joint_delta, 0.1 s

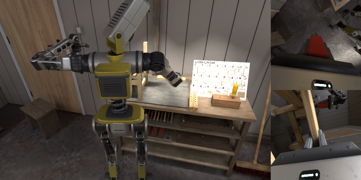R joints 35 30 -33 70 131 -79 -1, 474 -89 1000, -9 100 0, 0 0 100, 18. L joints 66 76 -51 119 -87 107 -19, 357 339 1076, 0 0 -100, -87 -50 0, 42. Torso joints 472. Base. Camera -872 -172 1620, 84 7 -53, 5 -100 -4

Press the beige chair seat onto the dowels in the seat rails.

R491503506498508493492482 L501500501501501501501490
